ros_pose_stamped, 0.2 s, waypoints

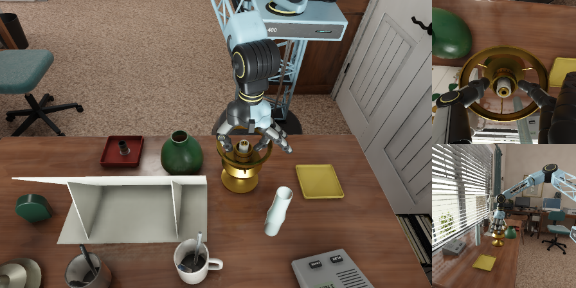R 718 -178 163, 1 0 -100, -8 100 0, 58, tips 0 -42 176, 30 123 159, 0 40 178, -30 124 157. Camera 1240 -246 754, -66 -2 -75, -4 100 1
pose: {position: {x: 0.7183, y: -0.1775, z: 0.1634}, orientation: {x: -0.042, y: 0.999, z: 0.000, w: 0.003}}
gripper: {position: 0.0585}
thumb: {thumb_x: 0.0000, thumb_y: -0.0423, thumb_z: 0.1756}
index: {index_x: 0.0303, index_y: 0.1227, index_z: 0.1588}
middle: {middle_x: 0.0000, middle_y: 0.0395, middle_z: 0.1778}
ring: {ring_x: -0.0303, ring_y: 0.1245, ring_z: 0.1568}

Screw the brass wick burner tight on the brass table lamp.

pose: {position: {x: 0.7193, y: -0.1769, z: 0.1642}, orientation: {x: -0.041, y: 0.999, z: 0.000, w: 0.003}}
gripper: {position: 0.0477}
thumb: {thumb_x: 0.0000, thumb_y: -0.0357, thumb_z: 0.1756}
index: {index_x: 0.0303, index_y: 0.1250, index_z: 0.1567}
middle: {middle_x: 0.0000, middle_y: 0.0329, middle_z: 0.1778}
ring: {ring_x: -0.0303, ring_y: 0.1240, ring_z: 0.1569}
